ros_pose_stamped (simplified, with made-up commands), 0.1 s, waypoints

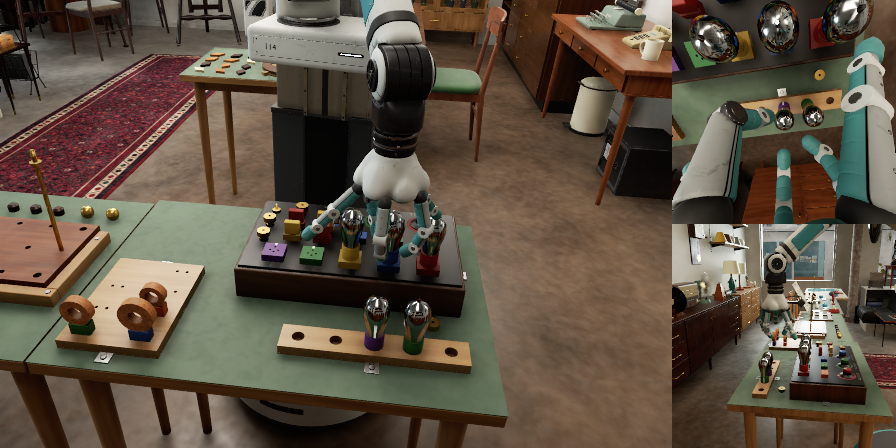R 607 317 197, 0 0 -100, 79 61 0, 47, tips 0 -31 146, 106 -34 135, 19 26 146, -19 25 146, -112 -36 130. Base. Camera 1265 424 633, -82 -23 -53, -29 96 3
pose: {position: {x: 0.6072, y: 0.3172, z: 0.1968}, orientation: {x: -0.439, y: -0.898, z: -0.002, w: 0.001}}
gripper: {position: 0.0470}
thumb: {thumb_x: 0.0000, thumb_y: -0.0312, thumb_z: 0.1462}
index: {index_x: 0.1059, index_y: -0.0344, index_z: 0.1354}
middle: {middle_x: 0.0187, middle_y: 0.0257, middle_z: 0.1464}
ring: {ring_x: -0.0187, ring_y: 0.0254, ring_z: 0.1462}
little: {little_x: -0.1117, little_y: -0.0362, little_z: 0.1303}
base: {forward: 0.0000, left: 0.0000, turn_left: 0.000}

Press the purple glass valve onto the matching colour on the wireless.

pose: {position: {x: 0.6419, y: 0.3208, z: 0.1448}, orientation: {x: -0.476, y: -0.879, z: -0.002, w: 0.001}}
gripper: {position: 0.0473}
thumb: {thumb_x: 0.0000, thumb_y: -0.0309, thumb_z: 0.1462}
index: {index_x: 0.1091, index_y: -0.0354, index_z: 0.1326}
middle: {middle_x: 0.0188, middle_y: 0.0260, middle_z: 0.1463}
ring: {ring_x: -0.0190, ring_y: 0.0261, ring_z: 0.1461}
little: {little_x: -0.1120, little_y: -0.0363, little_z: 0.1302}
